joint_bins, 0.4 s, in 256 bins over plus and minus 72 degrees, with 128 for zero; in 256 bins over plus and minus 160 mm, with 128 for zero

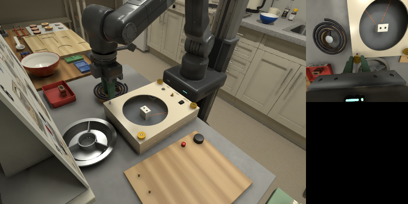R joints -13 40 69 0 71 -167, 621 65 969, 0 0 -100, -1 100 0, 22. Torso joints 415. Base. Camera 841 507 1345, -53 -55 -65, -76 65 8

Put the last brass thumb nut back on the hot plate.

128 131 131 128 122 128 0 128 128 128 128
